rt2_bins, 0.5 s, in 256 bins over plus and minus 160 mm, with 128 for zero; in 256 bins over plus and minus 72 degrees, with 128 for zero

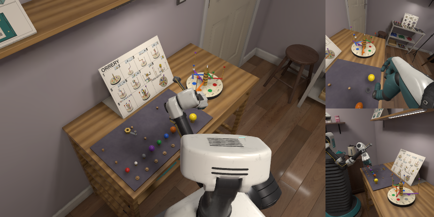R 523 -356 998, 37 3 -93, 6 -100 -1, 23, tips 17 21 106, 17 73 107, 7 43 74, -10 40 66, -21 39 60. Base. Camera -113 196 1902, 57 -35 -75, -52 -85 0

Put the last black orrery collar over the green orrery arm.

0 125 138 54 127 128 93 194 128 128 128 128 128 128 128 128 128 128 128 128 128 128 128 128 128 128
